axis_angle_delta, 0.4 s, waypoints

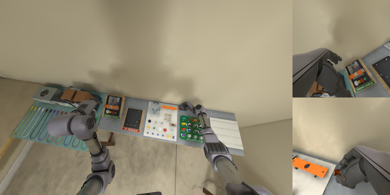R 507 -375 27, 5 57 -82, 97 -22 -10, 4, tips 14 33 124, 22 60 125, 5 44 69, -11 40 61, -27 38 55. L 428 265 374, 6 6 -100, -99 15 -5, 96, tips 15 12 123, 26 -105 124, 5 -106 125, -16 -106 122, -40 -102 103. Base. Head -6 64. Camera 221 -6 930, 43 -4 -90, -10 -100 0

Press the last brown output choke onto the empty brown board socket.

right position: -0.6 -0.5 4.2; rotation: -0.98 -0.08 0.16 4.2; gripper: 0.0; thumb: 0.2 1.0 -0.3; index: -0.1 -1.0 -0.3; middle: 0.0 0.0 -0.4; ring: 0.0 0.1 -0.3; little: 0.0 0.1 -0.3
left thumb: 0.0 0.0 0.0; little: 0.0 0.0 0.0
base: 0.0 0.0 0.0
